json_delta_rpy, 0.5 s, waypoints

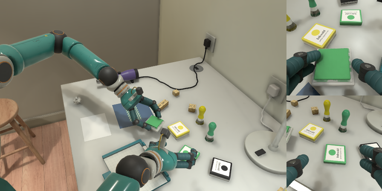R 656 154 104, 45 73 -52, 88 -45 13, 78, tips 0 -48 146, 12 46 146, -12 47 147. L 568 328 49, 74 -30 -60, -45 -89 -12, 51, tips 0 35 145, 12 -28 146, -12 -38 147. Camera 611 -305 658, -10 79 -61, 99 12 -1

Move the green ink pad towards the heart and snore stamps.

{"right": {"position": {"x": 0.1, "y": -0.1, "z": 0.0}, "thumb": {"thumb_x": 0.0, "thumb_y": -0.4, "thumb_z": 0.2}, "index": {"index_x": 0.0, "index_y": -0.5, "index_z": -0.1}, "middle": {"middle_x": 0.0, "middle_y": -0.2, "middle_z": 0.2}}, "left": {"position": {"x": 118.1, "y": 154.1, "z": 23.0}, "rotation": {"roll": 0.1, "pitch": 0.6, "yaw": 16.0}, "grip": 0.29, "thumb": {"thumb_x": 0.0, "thumb_y": -7.9, "thumb_z": -1.2}, "index": {"index_x": 0.0, "index_y": -0.3, "index_z": 0.0}, "middle": {"middle_x": 0.0, "middle_y": 11.9, "middle_z": -1.4}}}
